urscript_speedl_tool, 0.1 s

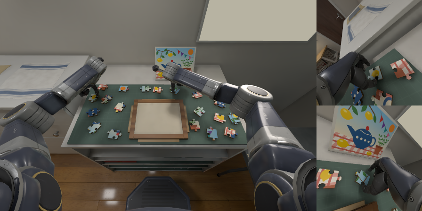R 107 558 540, 2 100 2, 51 -3 86, 32, tips 15 14 124, 16 80 125, 6 44 74, -10 40 66, -21 39 60. L -390 556 484, -2 100 0, 100 2 -4, 33, tips 15 -14 125, 15 -79 125, 6 -44 74, -10 -40 66, -22 -39 60. Base. Head 0 54. Camera 606, 0 81 58, 100 0 0

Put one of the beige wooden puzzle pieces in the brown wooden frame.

speedl(in_tool([-0.001, 0.002, 0.025, 0.00, 0.00, 0.00]), a=5) # right
rq_move(170) # right
set_thumb([0.000, 0.000, 0.000]) # right
set_index([0.000, 0.000, 0.000]) # right
set_middle([0.000, 0.000, 0.000]) # right
set_ring([0.000, 0.000, 0.000]) # right
set_little([0.000, 0.000, 0.000]) # right
speedl(in_tool([0.000, 0.000, 0.000, 0.00, 0.00, 0.00]), a=5) # left
rq_move(168) # left
set_thumb([0.000, 0.000, 0.000]) # left
set_index([0.000, 0.000, 0.000]) # left
set_middle([0.000, 0.000, 0.000]) # left
set_ring([0.000, 0.000, 0.000]) # left
set_little([0.000, 0.000, 0.000]) # left
set_base([0.000, 0.000, 0.00])
set_head([0.00, 0.00])
